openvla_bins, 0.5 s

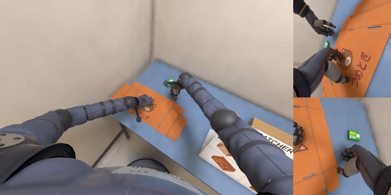R 191 -1 862, 5 81 58, -12 -57 81, 31, tips 15 24 124, 21 70 125, 4 70 125, -12 70 122, -27 73 109. L -12 59 857, -9 28 95, -91 36 -19, 74, tips 13 -1 124, 21 -91 126, 4 -90 125, -12 -92 122, -28 -93 108. Base. Head 12 57. Camera 770, 0 -54 -84

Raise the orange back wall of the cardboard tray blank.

128 128 129 128 128 128 82 128 128 128 128 128 128 128 128 128 128 128 128 128 128 128 128 128 128 128 128 128 149 128 128 128 129 128 128 128 127 128 128 128 128 128 128 128 128 128 128 128 128
